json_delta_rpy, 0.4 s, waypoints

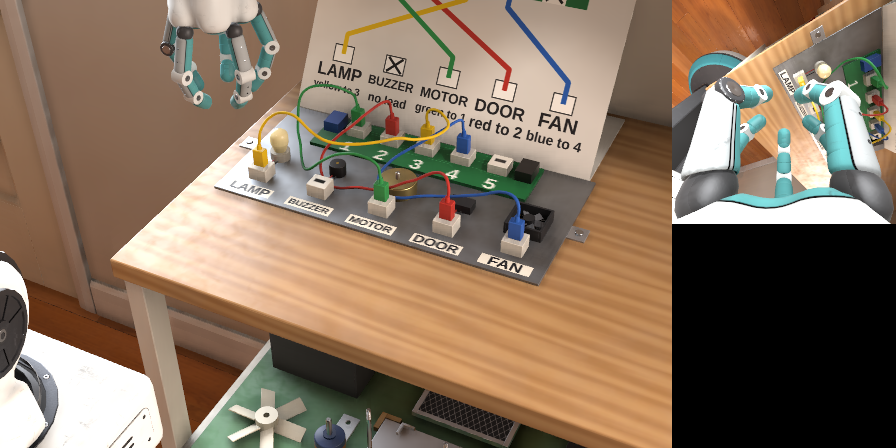R 583 96 971, 1 -1 -100, 13 -99 1, 51, tips 0 -34 147, 31 -10 147, 19 27 146, -19 27 147, -30 -10 147. Base. Camera -264 -532 1583, 68 39 -62, 47 -88 -4

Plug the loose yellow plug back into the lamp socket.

{"arm": {"position": {"x": -71.7, "y": -20.9, "z": 23.5}, "rotation": {"roll": 0.1, "pitch": 0.7, "yaw": 29.6}, "grip": 0.54, "thumb": {"thumb_x": 0.0, "thumb_y": -17.8, "thumb_z": 0.0}, "index": {"index_x": 19.5, "index_y": -6.6, "index_z": 0.0}, "middle": {"middle_x": 11.6, "middle_y": 15.7, "middle_z": 0.0}, "ring": {"ring_x": -11.1, "ring_y": 15.7, "ring_z": 0.0}, "little": {"little_x": -19.4, "little_y": -6.1, "little_z": 0.0}}}
